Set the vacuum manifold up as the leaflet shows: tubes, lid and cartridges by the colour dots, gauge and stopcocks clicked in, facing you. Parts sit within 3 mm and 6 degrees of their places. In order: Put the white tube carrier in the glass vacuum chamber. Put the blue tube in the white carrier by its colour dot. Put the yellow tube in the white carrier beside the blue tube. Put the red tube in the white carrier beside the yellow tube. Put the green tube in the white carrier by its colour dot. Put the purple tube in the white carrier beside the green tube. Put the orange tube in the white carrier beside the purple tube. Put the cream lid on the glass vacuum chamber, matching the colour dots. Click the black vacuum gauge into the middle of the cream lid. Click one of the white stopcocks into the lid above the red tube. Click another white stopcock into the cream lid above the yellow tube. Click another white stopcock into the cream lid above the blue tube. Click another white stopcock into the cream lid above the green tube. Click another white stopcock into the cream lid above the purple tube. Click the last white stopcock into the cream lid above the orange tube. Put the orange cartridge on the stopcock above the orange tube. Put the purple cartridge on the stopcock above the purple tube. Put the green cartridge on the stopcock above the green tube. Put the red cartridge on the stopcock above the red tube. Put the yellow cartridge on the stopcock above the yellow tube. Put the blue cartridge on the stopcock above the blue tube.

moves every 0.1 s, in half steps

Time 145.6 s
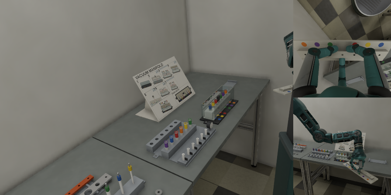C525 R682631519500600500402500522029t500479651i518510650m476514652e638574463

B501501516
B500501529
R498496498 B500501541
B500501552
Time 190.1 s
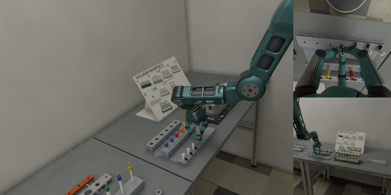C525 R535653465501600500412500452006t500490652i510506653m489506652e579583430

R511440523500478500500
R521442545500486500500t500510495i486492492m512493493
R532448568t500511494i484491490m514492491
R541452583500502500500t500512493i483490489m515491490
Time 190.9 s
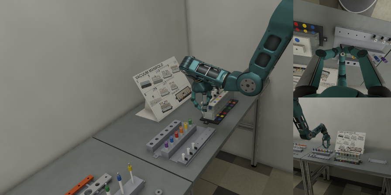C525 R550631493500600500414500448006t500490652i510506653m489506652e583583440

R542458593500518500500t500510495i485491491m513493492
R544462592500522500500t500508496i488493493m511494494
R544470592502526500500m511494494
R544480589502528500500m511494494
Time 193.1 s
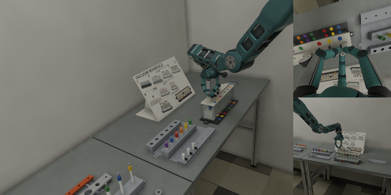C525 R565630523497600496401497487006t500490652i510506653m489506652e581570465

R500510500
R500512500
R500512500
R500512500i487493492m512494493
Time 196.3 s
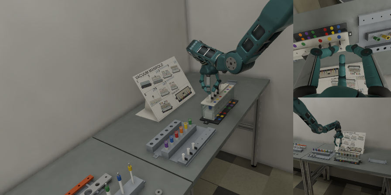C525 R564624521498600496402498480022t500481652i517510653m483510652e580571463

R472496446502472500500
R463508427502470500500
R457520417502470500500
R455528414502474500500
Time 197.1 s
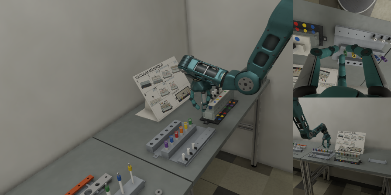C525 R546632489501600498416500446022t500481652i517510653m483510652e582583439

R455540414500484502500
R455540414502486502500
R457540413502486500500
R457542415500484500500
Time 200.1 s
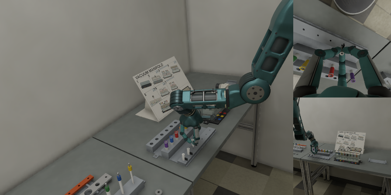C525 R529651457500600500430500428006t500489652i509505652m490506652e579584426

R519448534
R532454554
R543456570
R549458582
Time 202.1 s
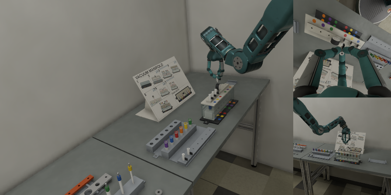C525 R581612540500600499430500428006t500489652i509505652m490506652e589571467

R540526567502500502500
R527548544
R511564521
R501558506
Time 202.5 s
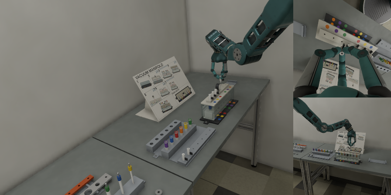C525 R587620550499600500430499428006t500489652i509505652m490506652e592567474

R498540498
R498522498
R500512498
hold
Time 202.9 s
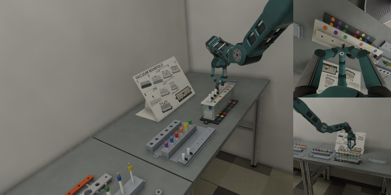C525 R587626550500600500430500428006t500489652i509505652m490506652e592567473

R500502500
hold
hold
hold
hold
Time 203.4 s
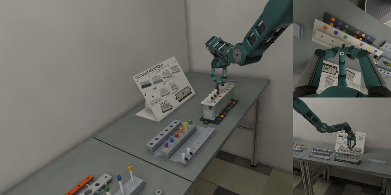C525 R587626550500600500430500428006t500489652i509505652m490506652e592567473

R500502498500504500500t500511494i486493492m516490490
R500506498498508502500i486493492m516490490
R500510498498510502500i486493492m516490490
R502510500i486493491m516490490
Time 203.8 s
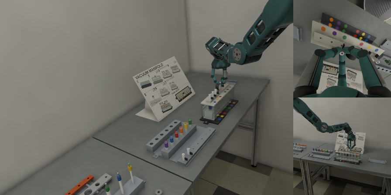C525 R587628550499600500427499432006t500489652i509505652m490506652e592566474

R500512500i485493491m516490490
R500510500i485493491m516490490
R500510500i486493492m516490490
R500512500i486493492m516490490
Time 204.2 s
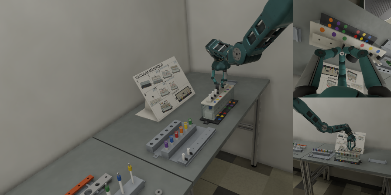C525 R587630550499600500427499432006t500489652i509505652m490506652e592566474

R500512500i485493492m516490490
R500512500i485493491m516490490
R500512500i485493491m516490490
R500514500i485493491m516490490
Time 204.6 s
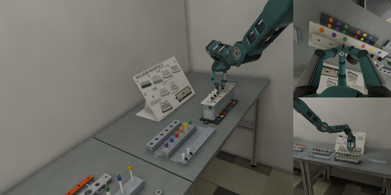C525 R587632550499600500427499432006t500489651i509505652m490506652e591566475

R500518500i485494491m516490490
R500522500i486494491m515490490
R500524498t499511494i486494492m515490490
R500524498t499511494i485494492m515490491
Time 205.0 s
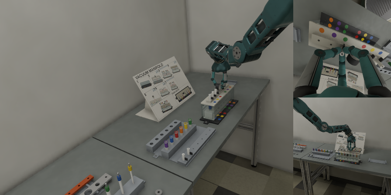C525 R587632550499600501427500432006t500489651i510505651m490506651e591565475

R500526498t499511494i485494492m515490491
Ri485491491
R499504506500500500500
hold
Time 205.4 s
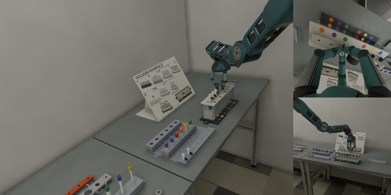C525 R587632550499600501427500432006t500489651i510506651m490506652e591565475

hold
hold
hold
hold
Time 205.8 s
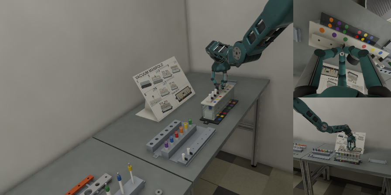C525 R587632550499600501427500432006t500489651i510506651m490506652e591566475

R499500504t500507497i490494495m510494495
R499496504t500502499i497499499m503499499
Rt500499500i501500500m499500500
R499502504500500500500t500499500i501501500
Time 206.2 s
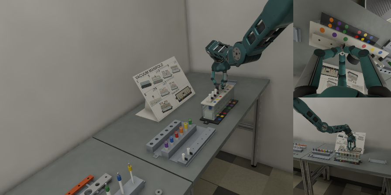C525 R587632550499600501427499432009t500488651i511507652m489506652e591566475

Rt500498499i501501499m499501499
Rt500497499i501501499m498501499
Rt500496500i503501500m496502500
Ri502501499m497502500
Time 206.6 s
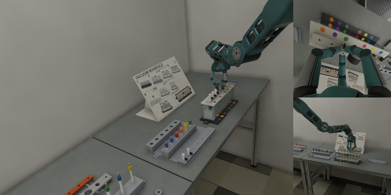C525 R587632551499600501427499432015t500484651i514508652m486508652e591565475

Ri502501499
Ri501500500
hold
R500490500t500499500i501500501m498501500
R500476500t500498501i501501501m498501501
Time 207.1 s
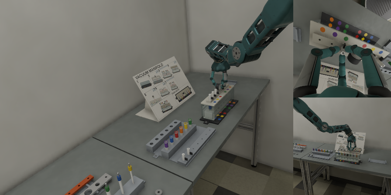C525 R587631551499600501427500432018t500483651i515509651m485509651e591565475

R500454500t500498501
R499436496t500498501
R497438480500498500500
R491458457498494500500
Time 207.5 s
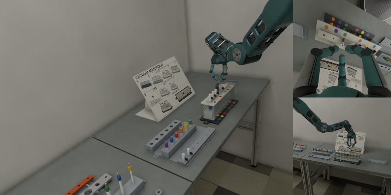C525 R586620550499600501427500432021t500481652i516509652m483510652e592567473

R485488429498492498500
R480510408498490498500
R479526398498490498500
R479532398500490498500
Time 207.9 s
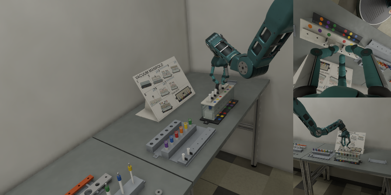C525 R583619535499600501431500428022t500481652i516509652m483510652e592578458

R482532406500490498500
R484526421498492500500
R488518447498494500500
R493510469498496500500
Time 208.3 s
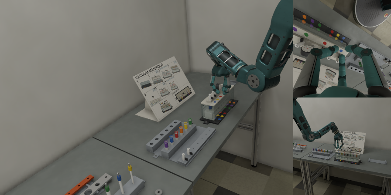C525 R579625515500600501436501423022t500481652i516509652m483510652e595584443

R498504486
hold
hold
R500500500
B501500499
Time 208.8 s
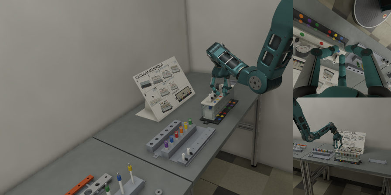C525 R578626513500600500437500422022t500481652i516509652m483510652e595585442

B507500490
B516500476
B521499468
B517500473
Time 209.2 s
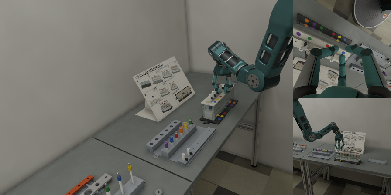C525 R583626519500600500433500426022t500481652i516509652m483510652e595585448

hold
hold
hold
hold
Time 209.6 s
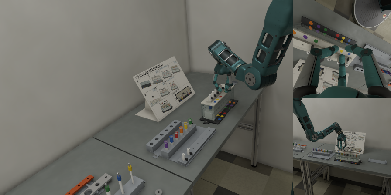C525 R584626523500600500431500428022t500481652i516509652m483510652e595585450

hold
hold
hold
hold
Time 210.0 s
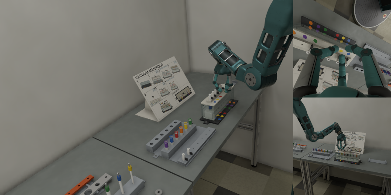C525 R584626523500600500431500428022t500481652i516509652m483510652e595585450

hold
R494498489
R485502480500502500500
R471506466
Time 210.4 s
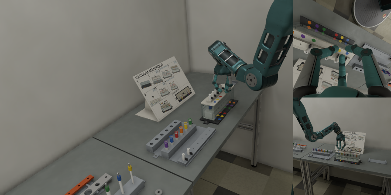C525 R583626521500600500431500428022t500481652i516509652m483510652e595585449

R458510452500504500500
R447514433500506500500
R439516420500506500500
R437518416500506500500
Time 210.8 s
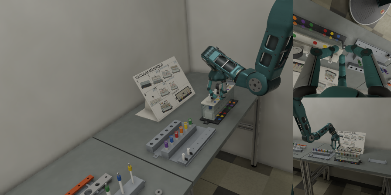C525 R572629508500600501428501430022t500481652i516509652m483510652e594587441

R435520419498506500500
R434520421498506500500
R436522421498506500500
R435522419
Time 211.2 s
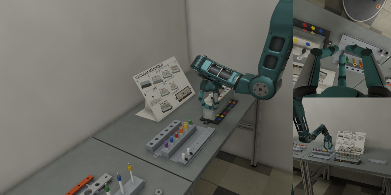C525 R559632493501600501425501433022t500481652i516509652m483510652e593587436

R435522417498500502500
R433522417498490502500
R433522419498480500500
R433524419498478500500
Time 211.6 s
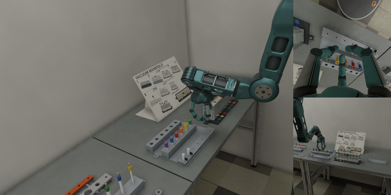C525 R543638473501600501430501429022t500481652i516509652m483510652e590587432

R433524419498480500500
R435526419496482501500
R436528423496488503500
R443534430498498502500
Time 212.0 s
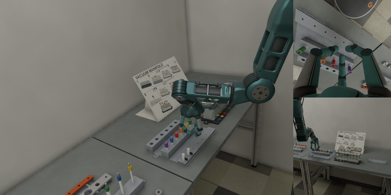C525 R529643456500600501439501421022t500481652i516509652m483510652e583586430

R453538442500508502500
R473544466498514500500
R488550488498520500500
R498542498498526500500
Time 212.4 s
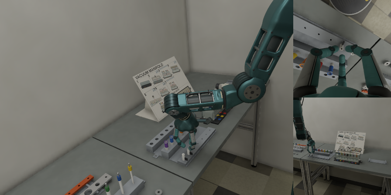C525 R522651448501600501433501425022t500481652i516509652m483510652e575583429

R502526502498530502500
R500516502500528502500
R502512500500520500500
R500508500500510500500
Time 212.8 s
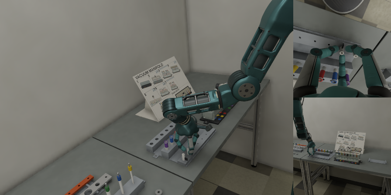C525 R522657448500600501420500440022t500481652i516509652m483510652e571582430

R500504500500504500500
hold
hold
R498500502498500500500
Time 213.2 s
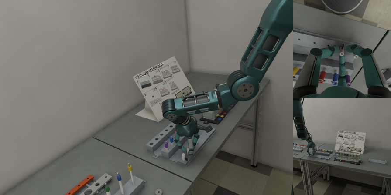C525 R522658448500600501418500443022t500481652i516509652m483510652e571582430

R499500504498502500500t500502500i498499500m502499500
R498500502t500505500i496498500m504497500
hold
Rt500505500i496498500m505497500
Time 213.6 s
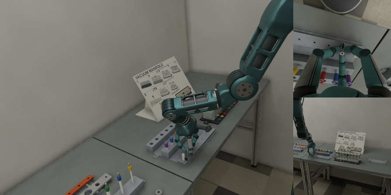C525 R522658449500600500417500444014t500485652i513508652m487508653e570581430

Rt500505500i496498500m505497500
Rt500505500i496498500m505497500
Rt500499500i498499500m501500500
Rt500504498i494497497m507496496
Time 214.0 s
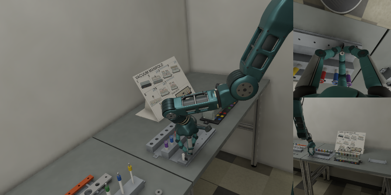C525 R522658449500600500418500443009t500487653i511507653m489506654e570581430

Rt500509494i488493492m513493491
Rt500514493i484491490m517490489
Rm516491490
R500498500500496500500
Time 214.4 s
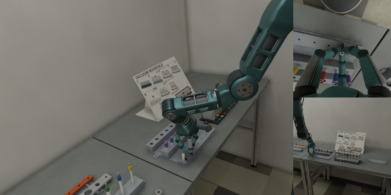C525 R522658449500600500418500443006t500488652i510506652m491505652e571582430

R500494500500492500500i486492491
R500488500500484500500
R500480500500478500500
R500470500500474500500
